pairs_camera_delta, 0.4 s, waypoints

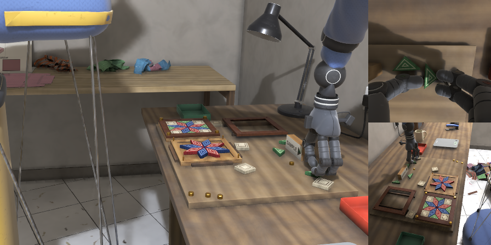R 358 129 1146, -3 95 30, 14 30 -94, 22, tips 0 -23 158, 15 22 159, -15 22 160. Camera 497, 3 -95 -30

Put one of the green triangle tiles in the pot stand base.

position x=+1 y=+8 z=+3 rotation rx=+0.1 ry=+0.1 rz=-0.2 grip=-3 thumb thumb_x=+0 thumb_y=+2 thumb_z=-1 index index_x=+0 index_y=-2 index_z=-1 middle middle_x=+0 middle_y=-2 middle_z=-1
